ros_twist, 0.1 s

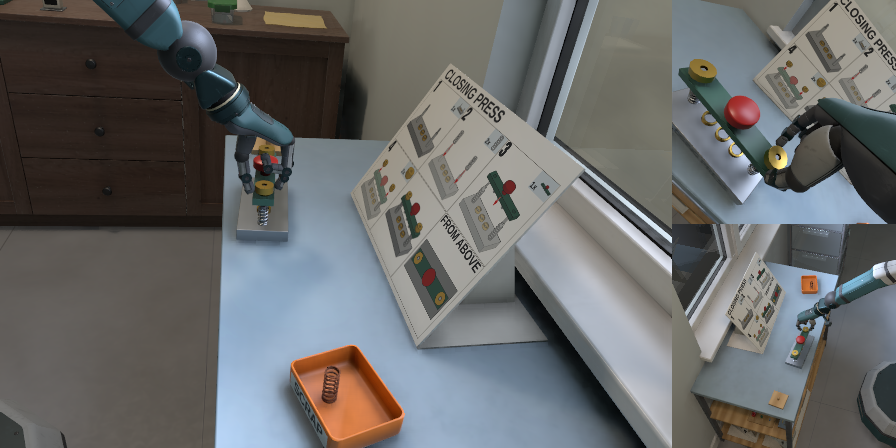R 629 -132 97, 0 0 -100, 97 -25 0, 20, tips 11 22 125, 19 69 126, 6 44 70. Camera 287 -837 502, 49 71 -51, 85 -51 10

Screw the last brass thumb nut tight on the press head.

twist: {linear: {x: 0.000, y: 0.000, z: 0.000}, angular: {x: 0.00, y: 0.00, z: 0.00}}
gripper: {position: 0.009}
thumb: {thumb_x: -0.032, thumb_y: 0.019, thumb_z: 0.001}
index: {index_x: 0.022, index_y: -0.028, index_z: 0.001}
middle: {middle_x: 0.000, middle_y: 0.000, middle_z: 0.000}
